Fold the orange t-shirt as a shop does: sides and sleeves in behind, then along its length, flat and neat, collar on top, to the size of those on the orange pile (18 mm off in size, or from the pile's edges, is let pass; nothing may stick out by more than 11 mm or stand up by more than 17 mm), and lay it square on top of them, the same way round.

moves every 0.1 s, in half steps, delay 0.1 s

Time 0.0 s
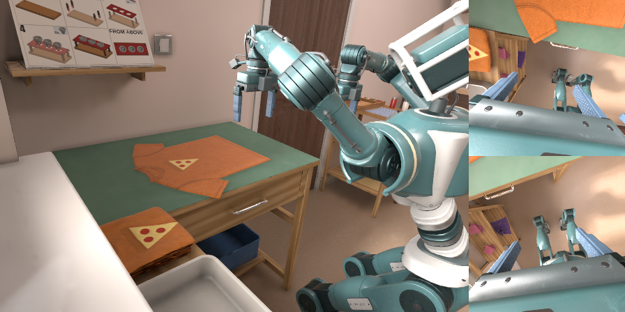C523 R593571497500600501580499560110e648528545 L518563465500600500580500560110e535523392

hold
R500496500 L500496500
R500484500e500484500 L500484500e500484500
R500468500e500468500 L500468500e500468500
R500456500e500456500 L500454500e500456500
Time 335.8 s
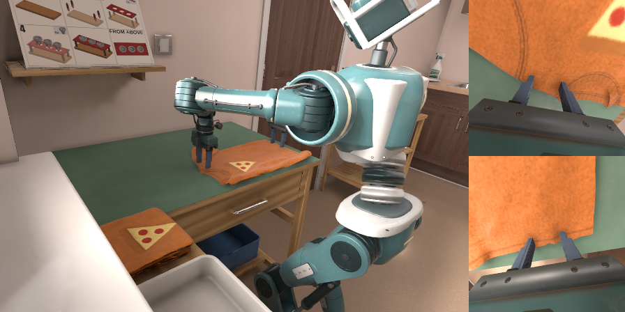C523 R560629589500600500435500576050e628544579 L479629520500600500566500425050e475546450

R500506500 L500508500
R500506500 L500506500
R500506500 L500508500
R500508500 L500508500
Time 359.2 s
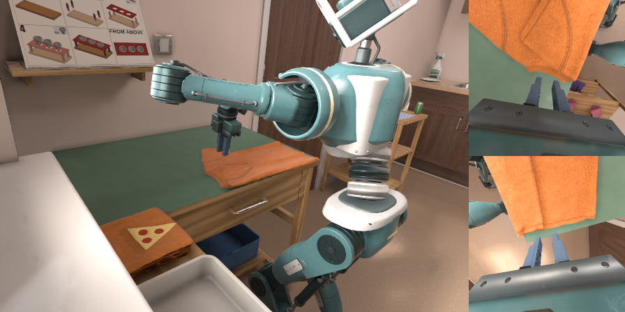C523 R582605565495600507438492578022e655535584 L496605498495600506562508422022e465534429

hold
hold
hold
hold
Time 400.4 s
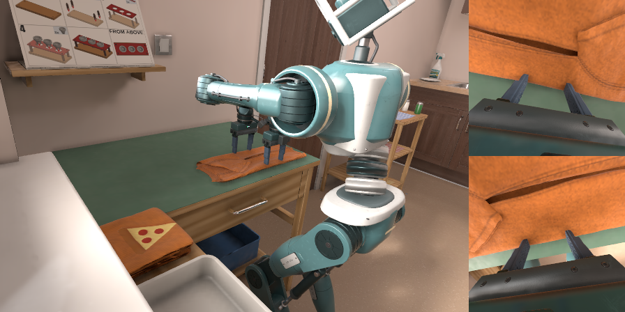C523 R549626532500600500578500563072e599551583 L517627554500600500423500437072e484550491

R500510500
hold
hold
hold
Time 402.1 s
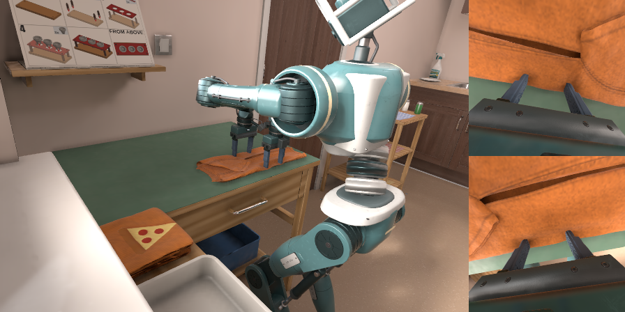C523 R549629531500600500577500563072e599553583 L517629554500600500423500437072e485551491

R497474497 L497474497500502500500
R493470494 L493470494
R491472492500502500500 L490470492
R488478489 L486478489
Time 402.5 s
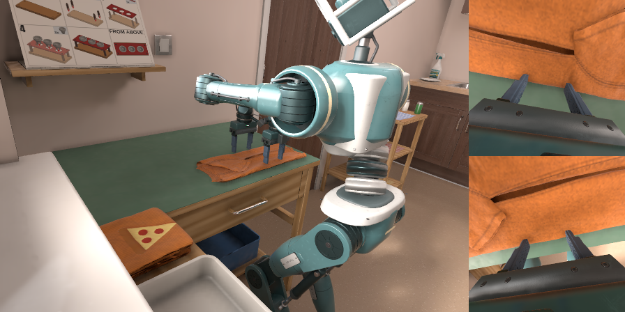C523 R548623531500600500578500563072e598551583 L516624553500600500422500437072e483549489

R485486484 L484488486
R478492479 L477492483
R471494473 L470494477
R462496467 L462496469
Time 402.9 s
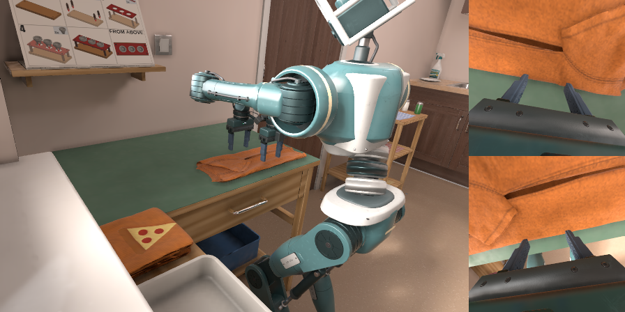C523 R544620527500600500578500562072e594549581 L512621550500600500422500437072e480547486

R453496461 L455498464e472492459
R447496454 L447498460e471488455
R443496449e442500457 L444498455e468490448
R447498454e446500456 L446498458e472494447
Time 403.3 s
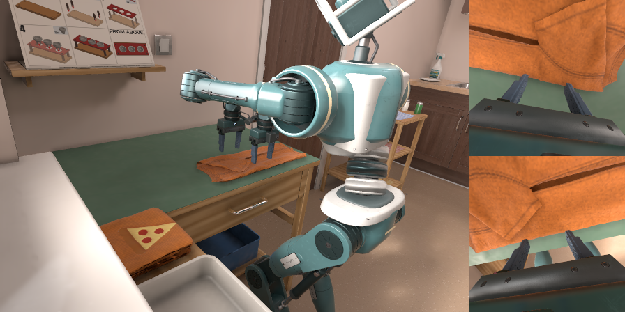C523 R534620518500600500578500563072e584550574 L501621542500600500422500437072e474545477

R452498459e455500460 L451498463
R462500467 L463500472
R472500476 L474500480
R486500487 L486500489
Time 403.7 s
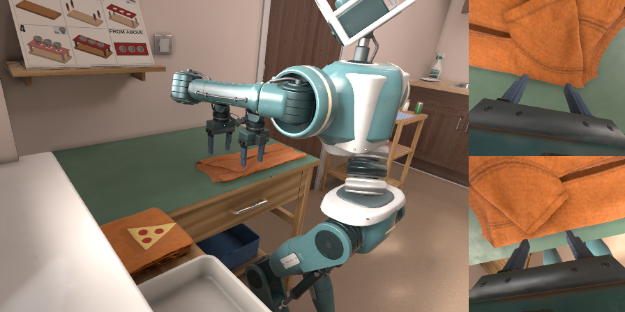C523 R524619511500600500578500562072e574551566 L492620535500600500422500437072e470544468

hold
hold
hold
R498506500 L500506498
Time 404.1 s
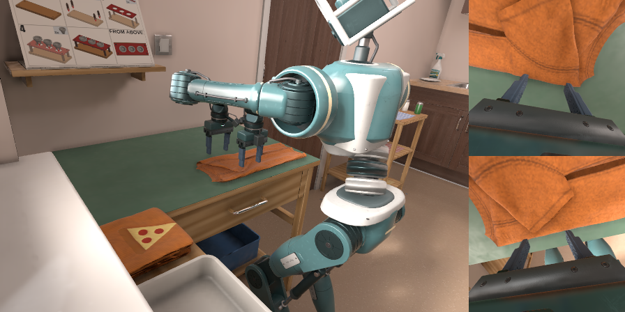C523 R523619510500600500578500563072e572551564 L491620534500600500422500437072e469544466

R496512499 L498512498
R495518497 L498518498
R495522495500498502500 L497522497500498500500
R495526495 L498524498
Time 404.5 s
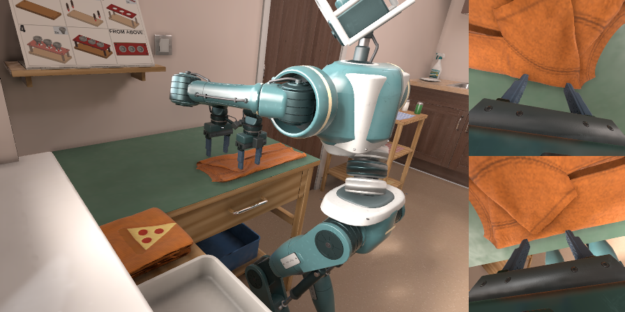C523 R522622509500600500578500563072e572552563 L491623534500600500422500437072e469545466

R495526495 L498524498
R495520495 L498520498
R497514497 L498514500
hold
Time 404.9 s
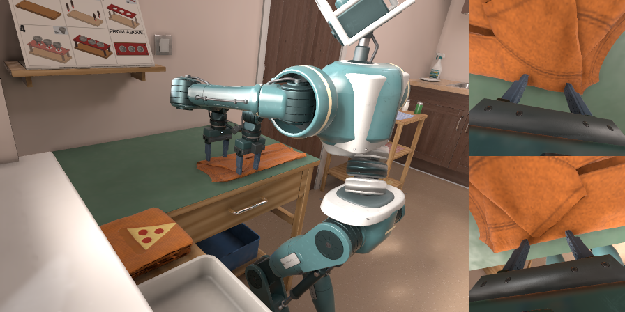C523 R521627508499600500577501563072e571555562 L490628533500600500423500437072e469548466

R500502500498500500500 L500502500
hold
hold
hold
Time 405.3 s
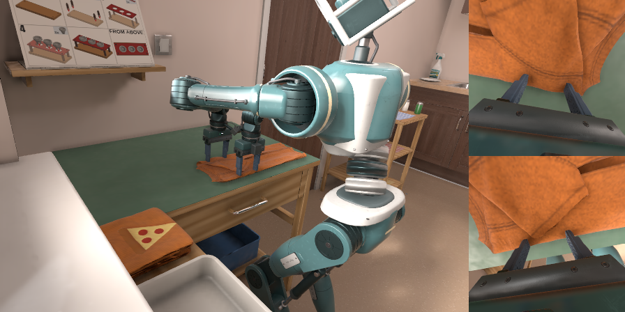C523 R521627508499600499577501563072e571556562 L490628533500600500423500437072e469548466

R500502500
R500504500 L500504500
R500504500 L500506500
R498504500 L500506500
R498506500 L500506500
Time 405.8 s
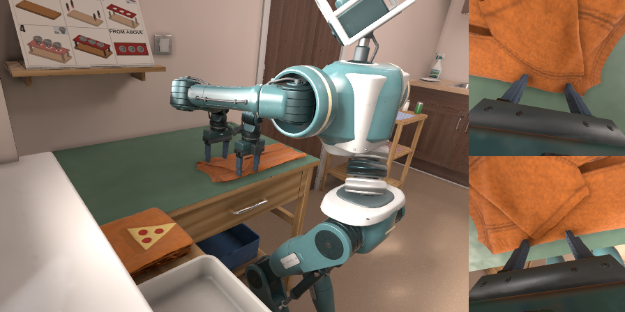C523 R521628508499600499577501563072e571556562 L490629533500600500423500437072e469549466

R500506500 L500506500
R500506500 L500506500
hold
R500504500
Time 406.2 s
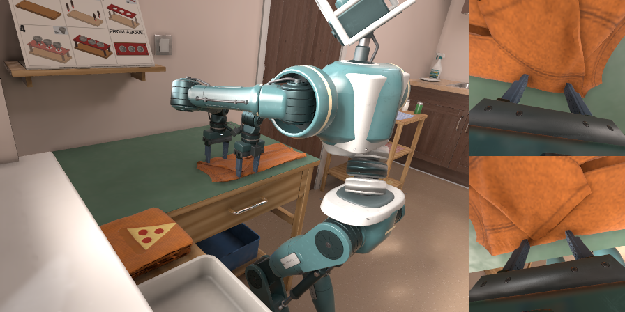C523 R521629508499600499577501563072e571557561 L490630533500600500423500437072e469549466

hold
R500504500 L498506498
L498506498498500500500
hold
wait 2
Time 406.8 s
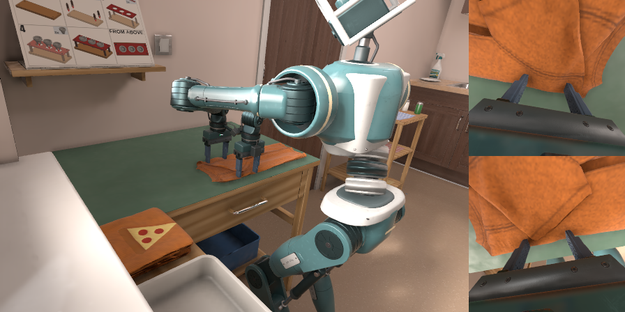C523 R521629508499600499577501563072e571557561 L490630533501600500423501437072e469549466

R500494500 L500494498
R500480500500500500500 L500482498
R500464500 L500468500
R500456500 L498458500
R502460500500500498500 L498460500500500502500
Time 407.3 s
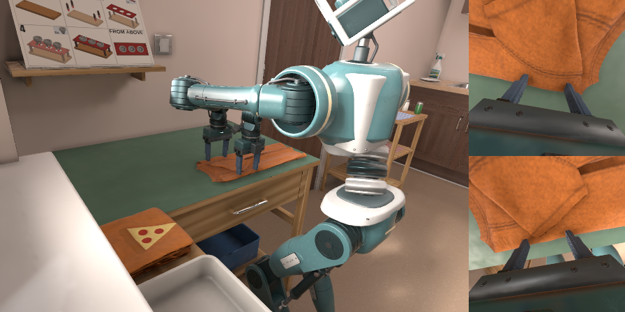C523 R521625508499600499577501563072e571555562 L490626533500600500423500437072e469548465

R500470500 L500470500
R500484498 L500484500
hold
R500500500
